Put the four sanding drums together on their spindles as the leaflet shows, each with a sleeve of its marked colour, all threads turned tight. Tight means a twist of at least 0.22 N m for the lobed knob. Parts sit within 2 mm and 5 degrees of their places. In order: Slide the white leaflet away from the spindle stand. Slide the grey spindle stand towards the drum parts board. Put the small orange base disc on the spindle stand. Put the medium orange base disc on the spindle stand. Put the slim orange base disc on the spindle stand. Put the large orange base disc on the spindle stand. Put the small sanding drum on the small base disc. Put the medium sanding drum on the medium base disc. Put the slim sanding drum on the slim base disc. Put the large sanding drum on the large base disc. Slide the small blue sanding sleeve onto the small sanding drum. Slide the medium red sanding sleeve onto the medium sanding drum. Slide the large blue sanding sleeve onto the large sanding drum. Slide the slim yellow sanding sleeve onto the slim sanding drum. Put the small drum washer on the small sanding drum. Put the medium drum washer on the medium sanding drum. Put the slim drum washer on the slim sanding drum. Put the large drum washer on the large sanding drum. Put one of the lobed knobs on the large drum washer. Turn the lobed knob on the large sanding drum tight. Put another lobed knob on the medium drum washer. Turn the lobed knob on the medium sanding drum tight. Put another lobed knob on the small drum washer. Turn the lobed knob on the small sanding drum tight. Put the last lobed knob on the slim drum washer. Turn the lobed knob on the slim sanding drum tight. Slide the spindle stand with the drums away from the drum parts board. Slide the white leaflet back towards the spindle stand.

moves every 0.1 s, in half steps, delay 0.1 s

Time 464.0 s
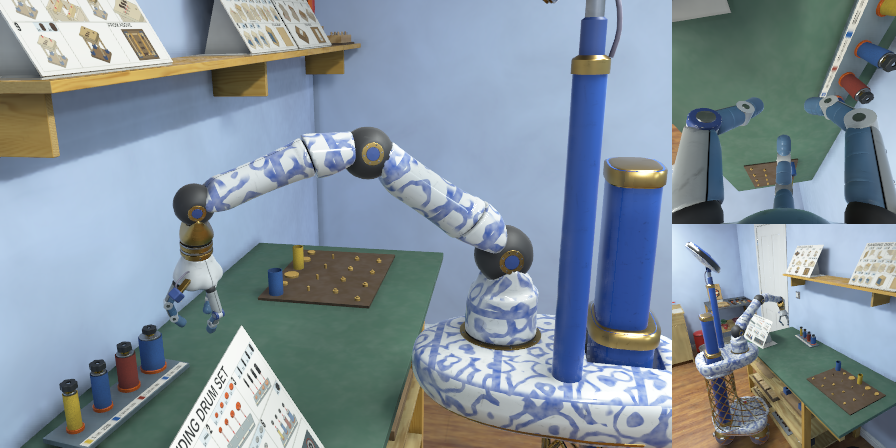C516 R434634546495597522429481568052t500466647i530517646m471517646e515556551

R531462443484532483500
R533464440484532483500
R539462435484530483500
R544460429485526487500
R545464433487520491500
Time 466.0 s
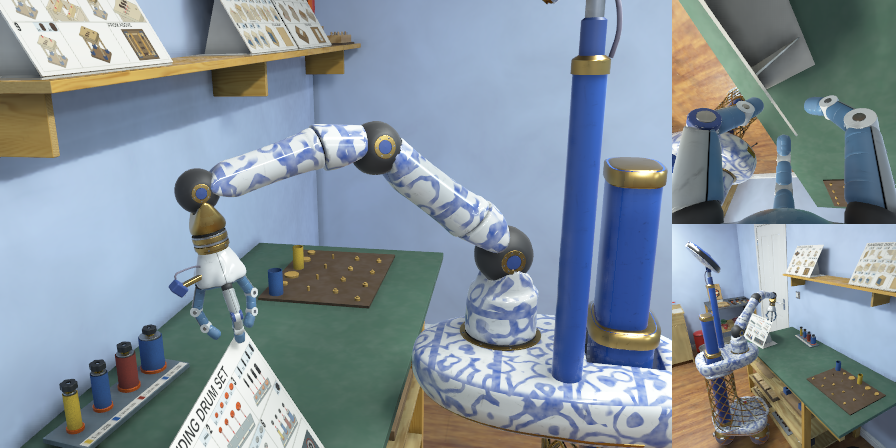C516 R457627515518598499460509591052t500466647i530517646m471517646e520552547

R510514500
hold
hold
Rt500503500i498499500m502499500
Rt500505500i496498500m504498500
Rt500505500
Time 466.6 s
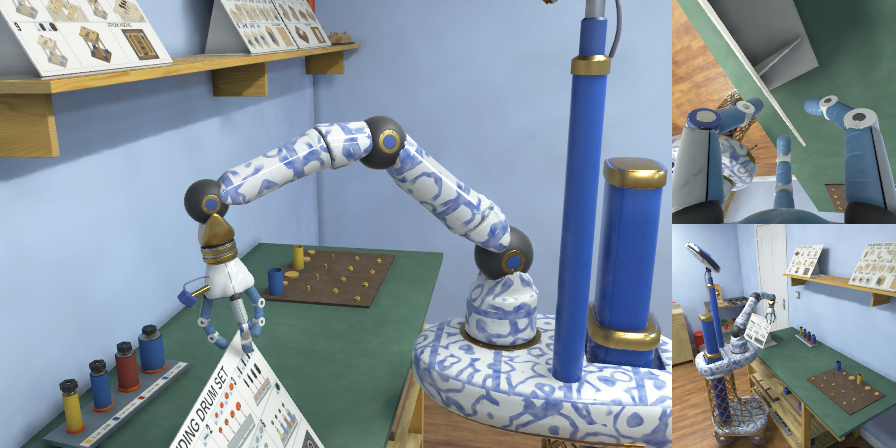C516 R459630514517598498460509591051t500467647i529517646m471516646e521550547

Rt500505500i496498500m504498500
Rt500505500i496498500m504498500
Rt500505500i496498500
Rt500505500i496498500m504498500
Rt500505500i496498500m503498500
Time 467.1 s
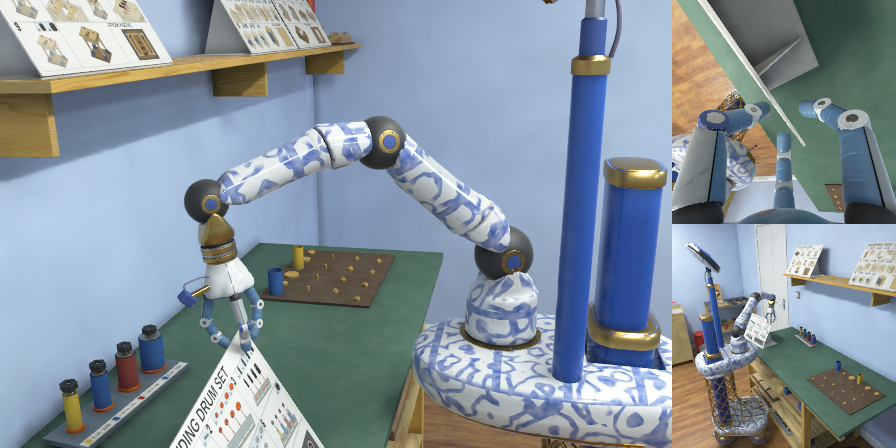C516 R459630514518598498460509591036t500475647i523513646m477513646e521550547

Rt500505500i496498500m503498500
Rt500505500i496498500m503498500
Rt500505500i496498500m504498500
Rt500505500i496498500m504498500
Rt500505500i496498500m504498500
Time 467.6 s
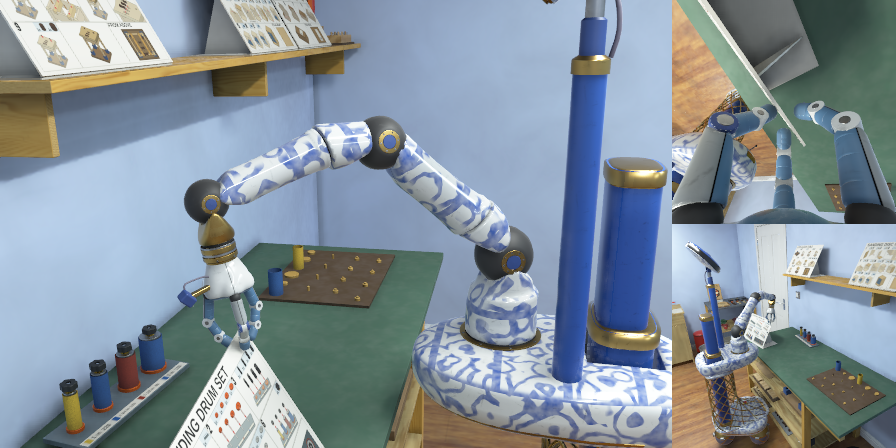C516 R459630514518598498460509591023t500483647i518510646m482511646e521550547

Rt500505500i496498500m504498500
Rt500505500i496498500m504498500
Rt500506499i496497500m504498500
Rt500506499i496497500m504497500
Rt500506500i496497500m504497500
